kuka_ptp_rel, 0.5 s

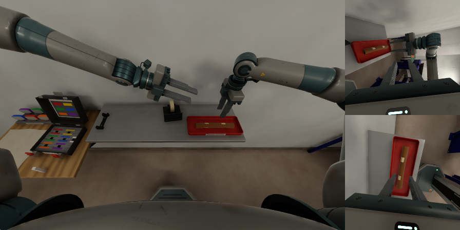R joints 87 52 -88 118 -92 91 -24, 530 -264 1037, 0 0 -100, -100 0 0, 46. L joints 118 33 -128 126 60 9 -55, 483 -76 1194, 1 -92 -40, -1 -40 92, 38. Torso joints 794. Base. Head 0 52. Camera 132 -1 1512, 62 0 -79, 0 -100 0

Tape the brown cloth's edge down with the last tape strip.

END
